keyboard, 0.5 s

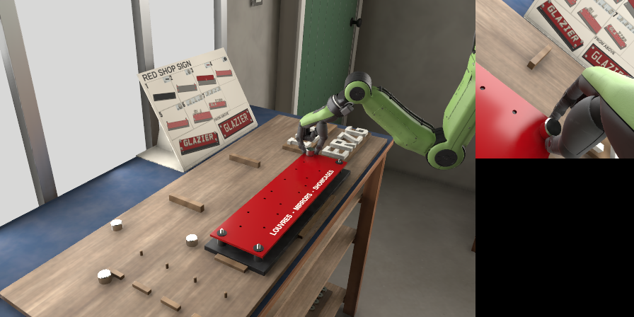R 212 513 1068, 0 100 0, -89 0 46, 8, tips 10 32 124, 17 64 125, 7 45 70, -10 41 62. Base. Camera 579, 0 45 89, 100 -1 0

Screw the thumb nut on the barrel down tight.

> z8 thumb -9 -17 4 index 3 16 4
